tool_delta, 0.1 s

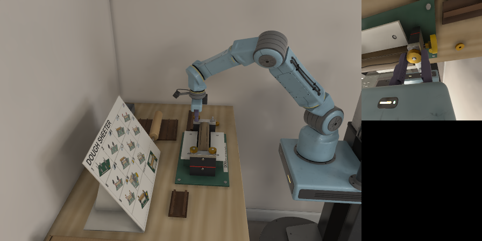R 64 658 1185, 0 100 0, 9 0 100, 29. Base. Camera 783, 0 50 87, 100 1 0

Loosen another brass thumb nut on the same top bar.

R507498500500500440490 B500500500
